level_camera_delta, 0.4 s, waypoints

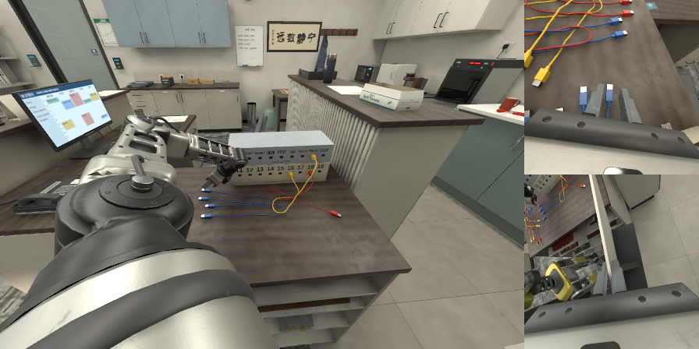R 522 172 -117, -30 82 50, 94 35 0, 4. L -231 451 580, -69 69 20, 27 0 96, 28. Base. Head 55 35. Camera 502, 0 57 82, 100 0 0

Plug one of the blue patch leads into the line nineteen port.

R500498500500500501496 L500517500500500499497 B500500500
